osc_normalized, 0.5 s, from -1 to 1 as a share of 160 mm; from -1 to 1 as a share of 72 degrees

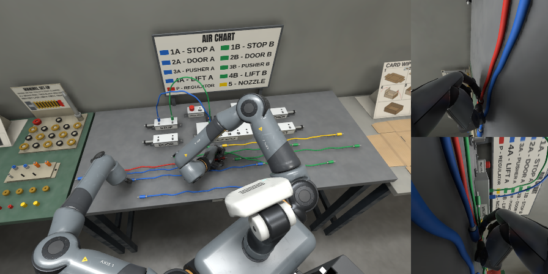R 431 -221 7, -30 -71 -64, 78 -57 26, 0, tips 14 33 107, 25 57 109, 6 44 71, -13 41 63. L 731 278 7, 41 65 -65, -89 44 -11, 0, tips 16 -34 107, 25 -57 109, 6 -44 72, -13 -40 64. Base. Camera 6 163 854, 53 -36 -77, -59 -81 -3

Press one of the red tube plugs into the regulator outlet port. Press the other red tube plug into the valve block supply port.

[0.025, 0.038, 0.085, 0.134, -0.068, -0.012, 1.00, -0.008, -0.019, 0.029, 0.005, 0.017, 0.030, 0.000, 0.000, -0.025, -0.001, 0.006, -0.028, -0.028, -0.039, 0.079, -0.118, 0.089, 0.018, 0.99, -0.007, 0.028, 0.021, 0.000, -0.024, 0.023, 0.000, -0.001, -0.025, -0.001, -0.001, -0.027, 0.000, 0.000, 0.000]
